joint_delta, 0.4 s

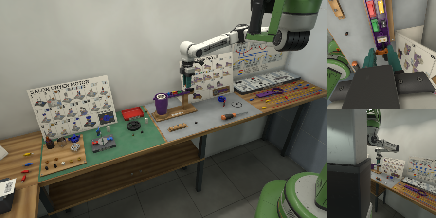R joints 52 80 -102 114 76 -83 9, 813 -15 195, -1 0 -100, 82 -58 -1, 29. Torso joints 523. Base. Camera 290 1051 793, 46 -70 -55, -84 -53 -3

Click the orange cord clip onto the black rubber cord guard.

R495493494486490507494471
